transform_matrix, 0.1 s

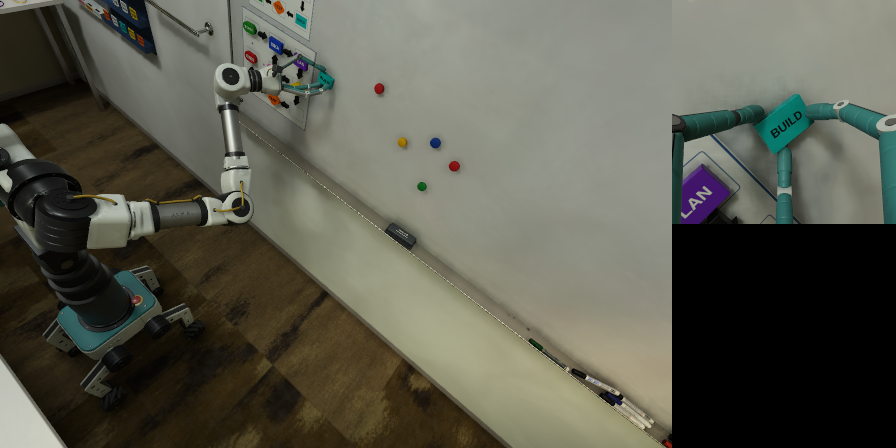R 834 -246 1229, 89 -45 -5, -23 -35 -91, 46, tips 0 -29 199, 26 15 200, -25 15 200. Base. Camera 22 -830 1819, 55 26 -79, 63 -76 19
matrix: -0.388 -0.226 0.893 0.834 -0.822 -0.353 -0.446 -0.246 0.416 -0.908 -0.049 1.229; gripper: 0.046; thumb: 0.000 -0.029 0.199; index: 0.026 0.015 0.200; middle: -0.025 0.015 0.200
base: 0.000 0.000 0.000

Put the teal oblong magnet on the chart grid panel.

matrix: -0.388 -0.228 0.893 0.835 -0.822 -0.352 -0.447 -0.247 0.416 -0.908 -0.051 1.229; gripper: 0.034; thumb: 0.000 -0.023 0.198; index: 0.018 0.010 0.198; middle: -0.018 0.010 0.198
